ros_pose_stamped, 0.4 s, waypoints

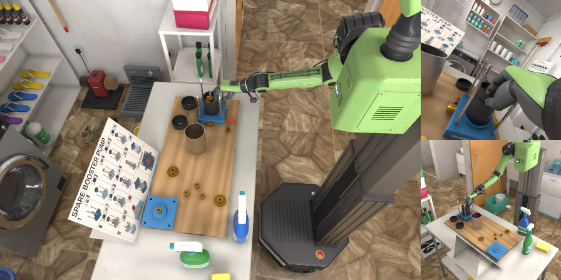R 500 -326 139, 49 1 -87, 86 -18 48, 1, tips 15 39 124, 23 54 125, 6 54 125, -10 43 55. Base. Camera 399 553 1169, 10 -53 -84, -99 -8 -7
pose: {position: {x: 0.5000, y: -0.3260, z: 0.1389}, orientation: {x: 0.742, y: 0.621, z: 0.197, w: 0.160}}
gripper: {position: 0.0006}
thumb: {thumb_x: 0.0150, thumb_y: 0.0386, thumb_z: 0.1241}
index: {index_x: 0.0234, index_y: 0.0543, index_z: 0.1251}
middle: {middle_x: 0.0056, middle_y: 0.0541, middle_z: 0.1250}
ring: {ring_x: -0.0099, ring_y: 0.0428, ring_z: 0.0554}
base: {forward: 0.0000, left: 0.0000, turn_left: 0.000}

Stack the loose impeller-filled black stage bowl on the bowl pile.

pose: {position: {x: 0.5001, y: -0.3261, z: 0.1360}, orientation: {x: 0.742, y: 0.620, z: 0.198, w: 0.161}}
gripper: {position: 0.0024}
thumb: {thumb_x: 0.0150, thumb_y: 0.0368, thumb_z: 0.1242}
index: {index_x: 0.0233, index_y: 0.0557, index_z: 0.1251}
middle: {middle_x: 0.0057, middle_y: 0.0555, middle_z: 0.1250}
ring: {ring_x: -0.0098, ring_y: 0.0420, ring_z: 0.0559}
